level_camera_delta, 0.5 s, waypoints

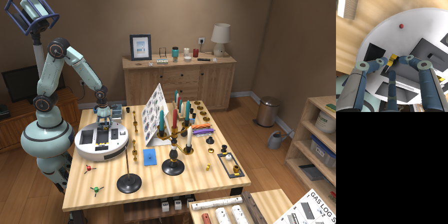R -412 983 1379, -1 100 -1, 15 -1 -99, 32, tips 0 -20 147, 23 13 147, -22 14 147. Base. Camera 1080, 1 53 85, 100 -2 0

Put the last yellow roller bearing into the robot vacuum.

R478440642500460500501t500500500i500500500m500500500 B500500500
